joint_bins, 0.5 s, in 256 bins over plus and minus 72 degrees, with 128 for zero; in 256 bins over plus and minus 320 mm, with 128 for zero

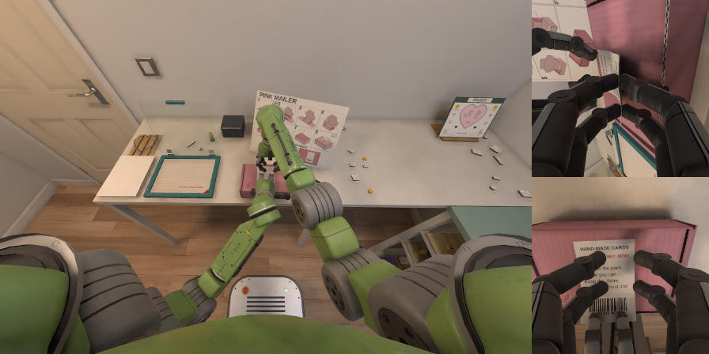R joints -20 18 64 21 47 -130 158, 580 -17 110, 0 0 -100, -2 -100 0, 27, tips 19 -22 147, 18 22 147, -18 22 147, -18 -22 147. L joints -41 -12 14 117 -6 -90 55, 503 3 106, 80 -1 -59, -59 14 -80, 0, tips 18 4 146, 18 -8 146, -18 -4 146, -18 7 146. Torso joints 727. Base. Head 0 56. Camera 105 0 723, 56 0 -83, 0 -100 0

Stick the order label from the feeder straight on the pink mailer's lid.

126 131 117 129 121 140 123 56 128 128 128 128 128 128 128 128 128 128 128 128 130 129 129 126 133 124 127 0 128 128 128 128 128 128 128 128 128 128 128 128 128 128 128 128 128 128
